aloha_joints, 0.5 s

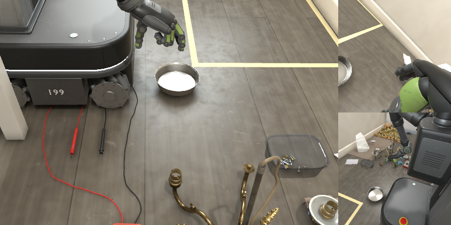R joints 119 6 -24 142 -28 64 11, 295 -238 284, 0 0 -100, 100 0 0, 83, tips 16 -2 113, 26 100 110, 7 102 114, -12 46 66, -26 44 60. Torso joints 278. Camera 267 -943 756, 6 70 -71, 100 -5 4
[2.074, 0.098, -0.421, 2.487, -0.481, 1.122, 0.191, 1.00, 0.016, -0.002, 0.113, 0.026, 0.100, 0.110, 0.007, 0.102, 0.114, -0.012, 0.046, 0.066, -0.026, 0.044, 0.060, 0.278]

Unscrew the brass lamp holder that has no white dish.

[2.051, 0.169, -0.462, 2.436, -0.450, 1.096, 0.251, 0.73, 0.016, 0.012, 0.114, 0.026, 0.087, 0.113, 0.007, 0.087, 0.114, -0.012, 0.046, 0.065, -0.026, 0.044, 0.059, 0.278]
